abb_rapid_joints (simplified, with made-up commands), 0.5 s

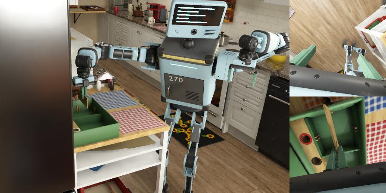R joints 126 58 -98 75 -84 93 -36, 558 -461 146, 0 0 -100, -79 61 0, 3. L joints 23 125 25 116 131 -92 36, 350 357 326, 0 0 -100, 0 -100 0, 110. Torso joints 427. Base. Camera 1952 424 848, -86 -32 -39, -37 93 6
T_ROB_R: MoveAbsJ [125.7,58.0,-98.4,74.6,-84.4,93.0,-36.1], v10, fine, tool0;
T_ROB_R: g_MoveTo 2.9;
T_ROB_L: MoveAbsJ [23.3,125.0,25.1,116.4,131.4,-92.3,35.7], v10, fine, tool0;
T_ROB_L: g_MoveTo 110.0;
Set_torso [427.2];
Set_base [0.0,0.0,0.0];

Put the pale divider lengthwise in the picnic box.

T_ROB_R: MoveAbsJ [124.5,58.3,-98.6,74.9,-85.3,91.2,-36.2], v30, fine, tool0;
T_ROB_R: g_MoveTo 0.0;
Set_base [-0.1,-0.1,0.0];
